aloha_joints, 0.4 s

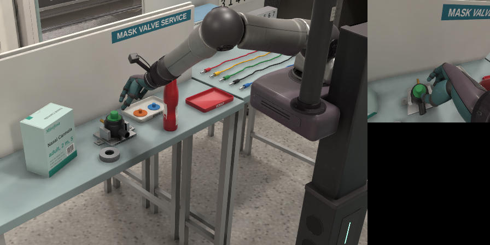R joints -87 75 -55 104 -29 -19 144, 506 374 1022, 21 52 -83, 93 -37 0, 22, tips 15 21 125, 15 72 126, 6 43 74, -10 40 67, -21 39 60. Torso joints 888. Base. Camera -785 1077 1784, 70 -51 -50, -58 -81 3
[-1.527, 1.306, -0.963, 1.816, -0.512, -0.335, 2.516, 0.23, 0.015, 0.021, 0.125, 0.015, 0.072, 0.126, 0.006, 0.043, 0.074, -0.010, 0.040, 0.067, -0.021, 0.039, 0.060, 0.888, 0.000, 0.000, 0.000]

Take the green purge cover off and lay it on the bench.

[-1.494, 1.382, -0.924, 1.700, -0.471, -0.283, 2.524, 0.24, 0.015, 0.020, 0.125, 0.015, 0.072, 0.126, 0.006, 0.043, 0.074, -0.010, 0.040, 0.067, -0.021, 0.039, 0.059, 0.888, 0.000, 0.000, 0.000]
